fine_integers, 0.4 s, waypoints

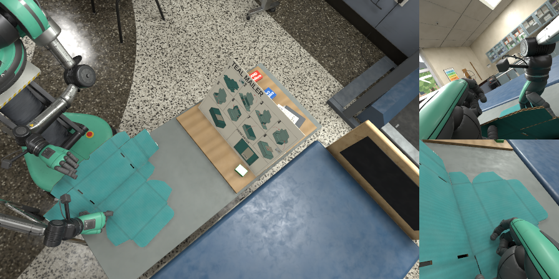R 584 -178 19, -35 18 -92, 80 57 -19, 44, tips 15 6 118, 15 86 119, 6 44 74, -10 40 67, -22 39 59. L 478 -120 154, 71 -3 -71, -71 -6 -70, 27, tips 16 -18 106, 16 -77 107, 6 -44 74, -10 -40 66, -21 -39 60. Base. Camera 912 -121 1141, -11 37 -92, 84 53 12
58355,-17750,1909,-12980,-24124,119,4433,1530,571,11804,1490,8608,11883,596,4400,7421,-999,3994,6653,-2159,3882,5926,47808,-12042,15449,-18185,17360,-7888,2733,1604,-1787,10620,1643,-7661,10730,604,-4379,7399,-980,-4006,6614,-2126,-3924,5951,0,0,0

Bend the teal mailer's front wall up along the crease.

58266,-17805,1302,-13003,-24018,318,4704,1577,681,11804,1364,9477,11922,599,4400,7411,-1007,4001,6669,-2141,3880,5913,41520,-11256,10517,-18210,17365,-7837,2768,1668,-1712,10610,1644,-7672,10734,605,-4378,7407,-981,-4004,6616,-2100,-3927,5961,28,9,1
